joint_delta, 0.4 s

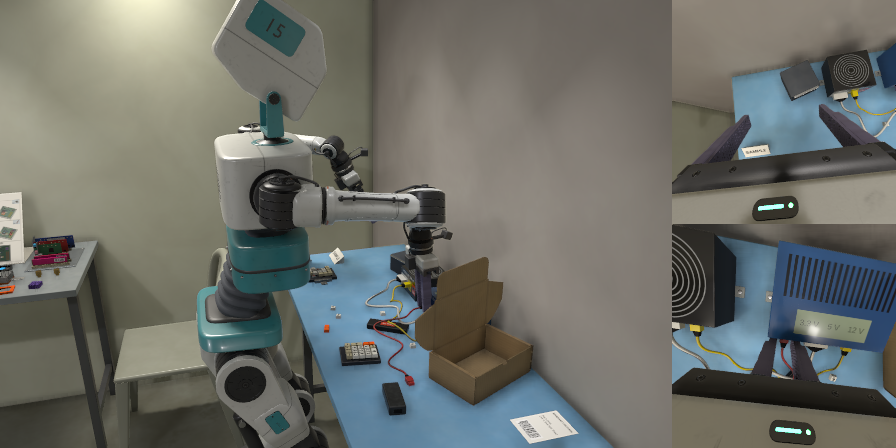R joints 86 8 -112 80 -95 67 75, 475 -10 45, 8 -2 -100, 0 -100 2, 25. L joints 77 90 -80 131 -110 67 44, 426 370 209, 45 0 -89, -2 -100 0, 128. Torso joints 348. Base. Camera -100 -1320 784, 23 92 -33, 97 -25 -2

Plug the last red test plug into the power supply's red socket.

R511505508513512512500501 L500500500500500500500501
